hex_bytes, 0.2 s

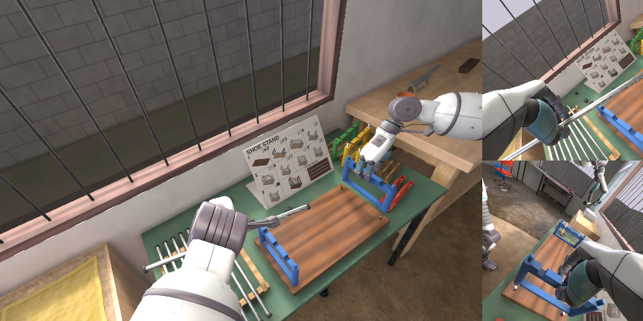R 378 715 641, -2 100 -1, -87 -3 -50, 12, tips 21 40 153, 33 73 154, 8 73 155. L -105 575 351, -1 100 4, 32 4 -95, 8, tips 22 -42 153, 34 -71 154, 9 -71 154. Base. Camera 918, -9 67 74, 99 13 0

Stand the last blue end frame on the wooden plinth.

8017F891E7FE8067E6FFF8008008008008008008008008007FE82BA4280B7F1689FFF800800800800800800800800800800800800
